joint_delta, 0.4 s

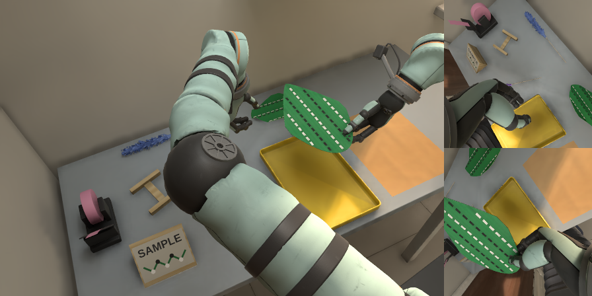R joints 54 51 -39 115 -113 79 -46, 449 -31 999, 6 99 -15, -2 -15 -99, 0, tips 13 34 104, 18 42 105, 3 44 105. L joints 107 46 -100 69 -84 84 -72, 604 104 1006, 5 -72 -69, 5 -69 73, 24, tips 12 -21 104, 18 -57 106, 4 -58 105. Torso joints 240. Base. Camera 139 402 1569, 57 -27 -77, -51 -85 -8

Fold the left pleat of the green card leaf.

R500500500499500500499500t501511497i499493498m500497499 L432631572689544377521501t500500500i500500500m500500500 B500500500
